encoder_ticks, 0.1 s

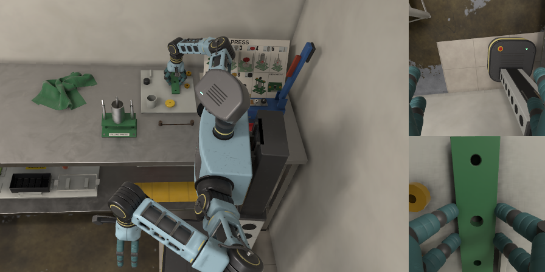R joints 89 103 -122 68 104 -60 -45, 224 -697 23, 0 0 -100, 99 11 0, 34, tips 19 -25 130, 19 25 131, -19 25 131, -19 -25 131. L joints 26 121 3 123 -49 99 -61, 303 341 391, 0 0 -100, -1 -100 0, 112, tips 19 66 131, 19 -66 131, -19 -66 131, -19 66 131. Torso joints 714. Base. Camera 203 808 1450, -7 -63 -78, -99 -1 10
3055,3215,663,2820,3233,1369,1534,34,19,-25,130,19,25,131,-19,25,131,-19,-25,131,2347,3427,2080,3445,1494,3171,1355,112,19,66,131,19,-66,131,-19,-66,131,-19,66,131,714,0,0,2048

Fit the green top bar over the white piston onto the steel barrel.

3055,3254,742,2870,3173,1306,1550,19,19,-10,125,19,0,122,-19,0,122,-19,0,122,2350,3426,2077,3446,1493,3171,1354,112,19,66,131,19,-66,131,-19,-66,131,-19,66,131,715,0,0,2048
